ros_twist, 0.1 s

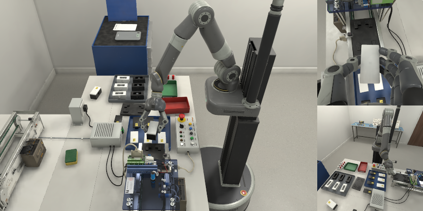R 459 262 221, 7 56 -83, 99 -13 0, 44, tips 0 -34 175, 30 32 178, 0 33 178, -30 33 178. Base. Camera 344 1308 1256, 6 -77 -64, -100 -8 0

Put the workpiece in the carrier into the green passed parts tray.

twist: {linear: {x: 0.013, y: -0.236, z: -0.030}, angular: {x: 0.01, y: -0.02, z: -0.32}}
gripper: {position: 0.029}
thumb: {thumb_x: 0.000, thumb_y: 0.000, thumb_z: 0.000}
index: {index_x: 0.000, index_y: 0.000, index_z: 0.000}
middle: {middle_x: 0.000, middle_y: 0.000, middle_z: 0.000}
ring: {ring_x: 0.000, ring_y: 0.000, ring_z: 0.000}
cmd_vel: {linear: {x: 0.000, y: 0.000}, angular: {z: 0.00}}
